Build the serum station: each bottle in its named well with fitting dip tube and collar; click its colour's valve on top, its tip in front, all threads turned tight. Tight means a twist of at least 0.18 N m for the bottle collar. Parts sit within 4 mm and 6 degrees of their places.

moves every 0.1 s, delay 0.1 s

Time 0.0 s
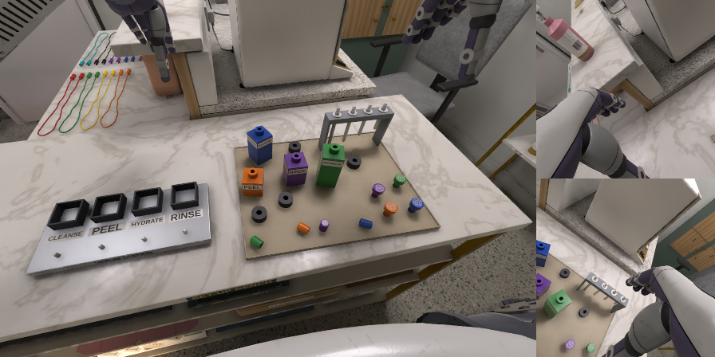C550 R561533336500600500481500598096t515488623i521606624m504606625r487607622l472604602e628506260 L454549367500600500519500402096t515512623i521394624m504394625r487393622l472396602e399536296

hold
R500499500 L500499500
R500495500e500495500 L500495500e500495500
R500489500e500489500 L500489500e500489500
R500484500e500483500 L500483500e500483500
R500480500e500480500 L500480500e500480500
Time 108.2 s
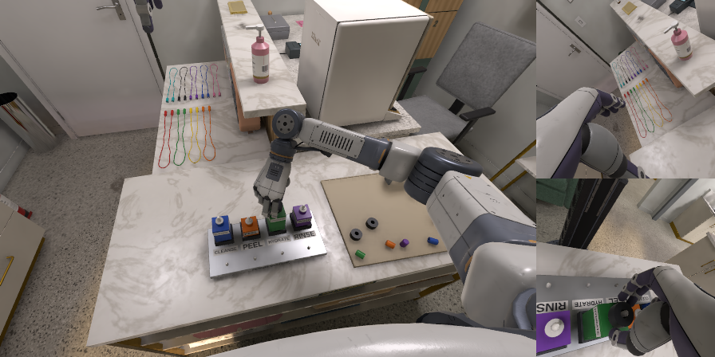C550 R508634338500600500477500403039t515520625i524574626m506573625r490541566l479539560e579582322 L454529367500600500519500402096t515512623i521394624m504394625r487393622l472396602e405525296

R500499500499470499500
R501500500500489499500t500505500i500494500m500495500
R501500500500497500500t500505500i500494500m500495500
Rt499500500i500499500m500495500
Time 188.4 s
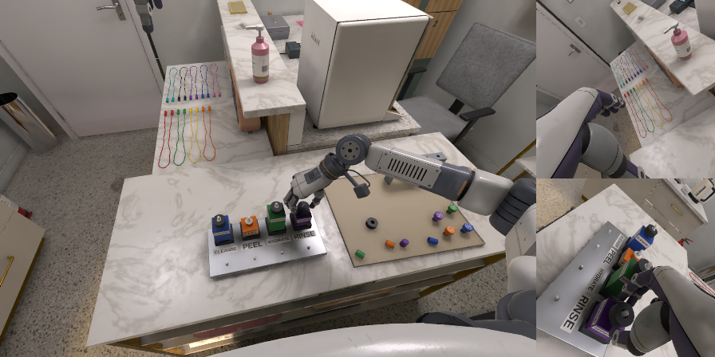C550 R528642342500600500407500463037t515521624i524573625m506573625r490540565l478540558e610583302 L454529367500600500519500402096t515512623i521394624m504394625r487393622l472396602e405525296

R499500499500442500500r500500501e458502533
R500500499500441499500
R500499499500441499500
R500500499500442499500t500501500m500499500
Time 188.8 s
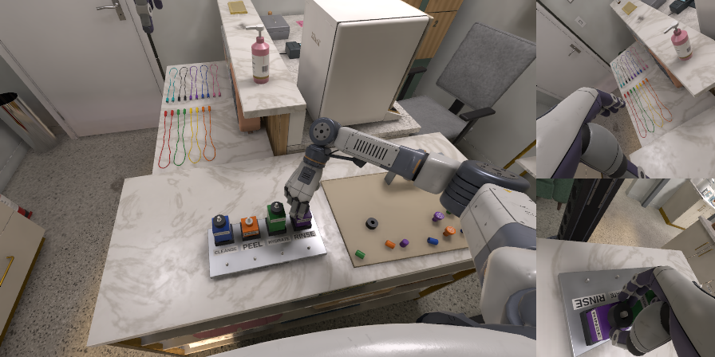C550 R527642342499600500464500407038t515521624i524573625m506573625r490540566l479540559e594584315 L454530367500600500519500402096t515512623i521394624m504394625r487393622l472396602e405525296

R500500500500456499500t500505500i500496500m500495500e471492518
R500500500500476499500
Ri500496500m500495500
Rt500499500i500496500m500495500
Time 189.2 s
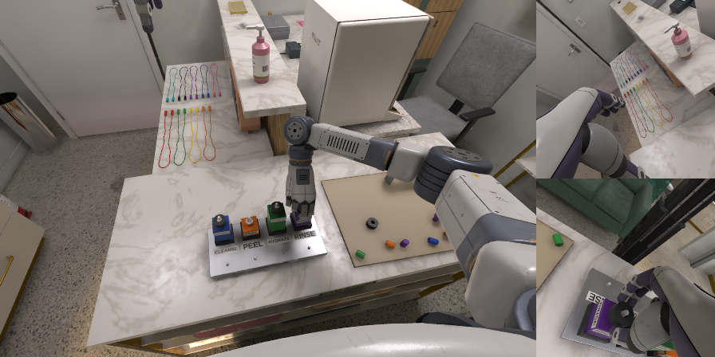C550 R528642342499600499504500400030t515524624i524569625m506569625r490540566l479540559e586582319 L454530367500600500519500402096t515512623i521394624m504394625r487393622l472396602e405525296

R501500500501500499500i500496500m501500500
Ri500496500m500501500
Ri500495500
R500500500500507500500t500506499i499498500m499496499e504499499
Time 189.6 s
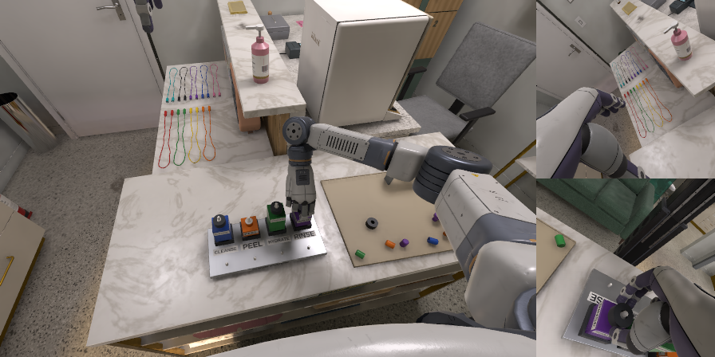C550 R528642342500600500504500400031t515522624i524566625m507569626r490540566l479540559e586582320 L454529367500600500519500402096t515512623i521394624m504394625r487393622l472396602e405525296

R500501501500527500500t501513498i499496499m500493498r500500497l500500498
R500501501500547500500t501514497i499496498m500493498e531502484
R501501501500557500500t502514497i499494498m500494498r500500497l501500497
R501500501500559501500t502515496i499492497m500493497r500500497
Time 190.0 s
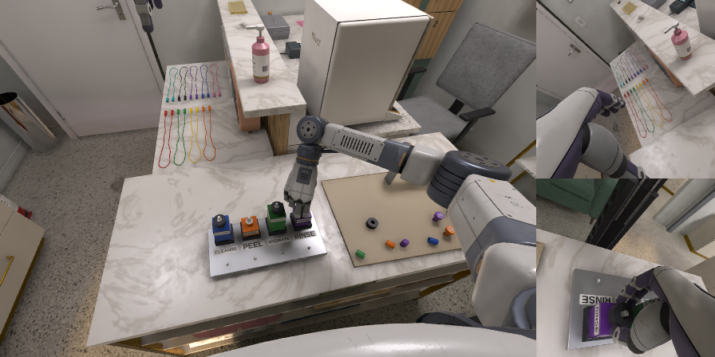C550 R527642342501600500451501413027t515525624i524566625m506567625r490540563l479540557e596582314 L454529367500600500519500402096t515512623i521394624m504394625r487393622l472396602e405525296

R501500501500559501500t502517496i498491498m500491497r500500497l501500498
R500500501500558501500t502519495i498490498r500500497l500500498e542494469
R500500501500557500500t503520494i498490497m499490496r500500497l500500498
R501500500501554500500l500500498
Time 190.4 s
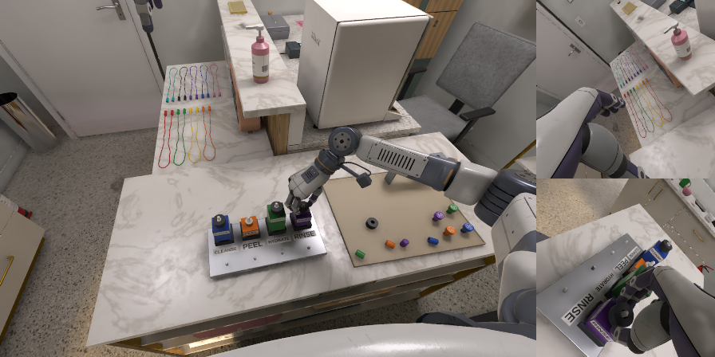C550 R527642342500600500405500467026t514525624i524566625m507566625r490540560l479540555e609582304 L454529367500600500519500402096t515512623i521394624m504394625r487393622l472396602e405525296

R501501500501550500500r500501497l500501498e523502472
R501501499500548501500e515516470
R500501499500548500500e506530469
R500500499500548500500m500491497r499501499l500501498e496541468
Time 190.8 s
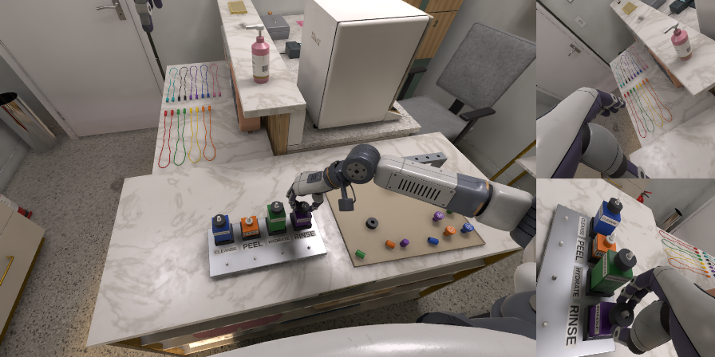C550 R528642342500600499407500537026t515525624i524566625m506566625r490541557l479541553e619582293 L454529367500600500519500402096t515512623i521394624m504394625r487393622l472396602e405525296

R500500500501549500500e484551469
R501500501501554500500
R501501500500558499500r500502499
R501500500500560499500
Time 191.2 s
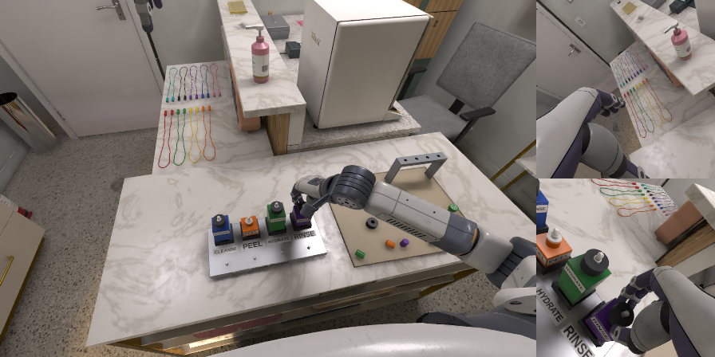C550 R528642342499600500464500593026t515525624i524566625m506566625r490542556l478541551e610605280 L454529367500600500519500402096t515512623i521394624m504394625r487393622l472396602e405525297

R500500499500554499500t502514497i499493498m500493498r500501500
R499500499500533499500t501504499i500498499m500498499r500499500
R499501500500506499500t500499500i500501500m500501500
R500501501500476499500t500497500i500503500m500503500r500499500
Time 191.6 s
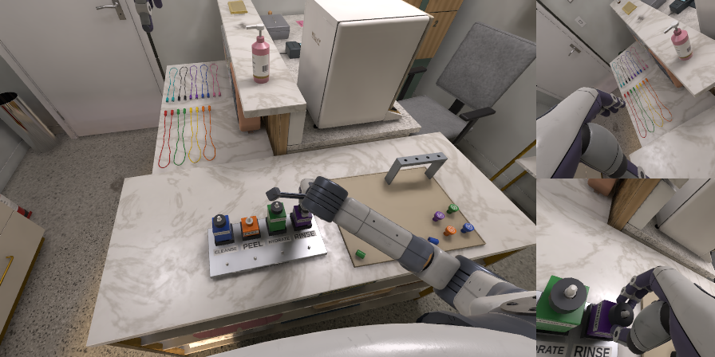C550 R529642342499600500513500599027t515524624i524566625m506567625r490542556l478541551e598616279 L454529367500600500519500402096t515512623i521394624m504394625r487393622l472396602e406525296

R500500500499454499500t500496500i500505500m500505500
R500500500499444499500m500504500
R499500500500442500500t500499500m500503500r500500501l500500501
R498500500500444501500i500502500m500502500r500500504l501498503e530453518
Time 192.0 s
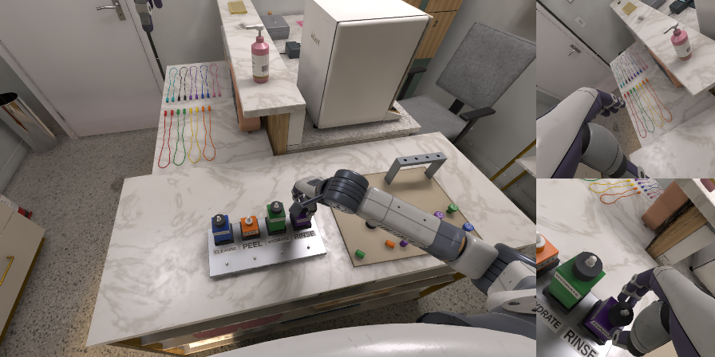C550 R528642342501600500443501582036t515520624i524572625m506572625r490542556l478541551e613601282 L454529367500600500519500402096t515512623i521394624m504394625r487393622l472396602e405525297

R498499500499445501500r500499504l500498505e521448528
R500499501499449501500r500499507l500499503e510455531
R501499502500453501500l500500502
R500500501500453501500r500499505l501500502
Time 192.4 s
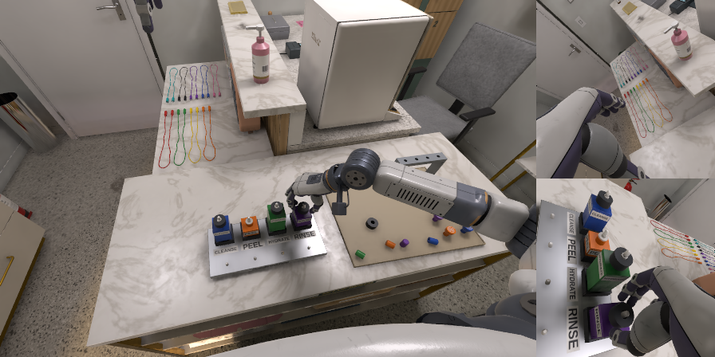C550 R528642342501600500405501532037t515521624i524573625m506573625r490541562l478540555e619587290 L454529367500600500519500402096t515512623i521394624m504394625r487393622l472396602e405525296

R499499500499449501500r500500502
R499499499499446501500l500500502
R498500499499443501500r500500501l500500502e465503532
R498500499500442500500
